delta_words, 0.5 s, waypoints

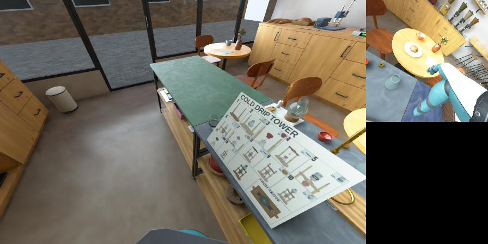R 782 301 168, 0 100 0, 94 0 34, 96, tips 15 -12 123, 24 105 124, 6 106 125, -10 40 67, -21 39 59. Base. Head 11 37. Camera 1341, -2 69 72, 100 3 0

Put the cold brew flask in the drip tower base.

R left 1 up 1 near 1 tipaway 0t500500500m499500500r500500500l500500500 B503499511
